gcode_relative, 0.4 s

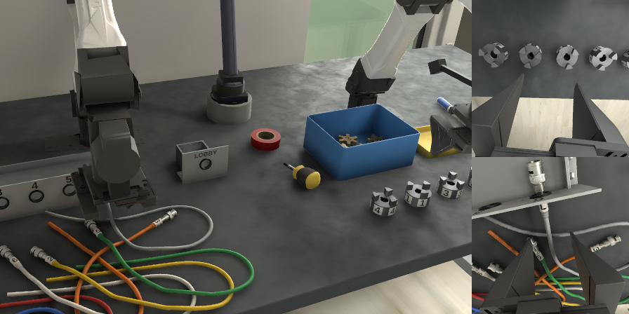R 338 -294 31, -4 0 -100, -15 99 0, 57. L 397 294 113, -7 -1 -100, 2 100 -1, 75. Camera 1107 -323 591, -82 25 -52, 27 96 5

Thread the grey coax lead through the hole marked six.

T1 G91 G1 X-0.4 Y-0.3 Z0.1 A-0.1 B0.5 C0.0 S28.6
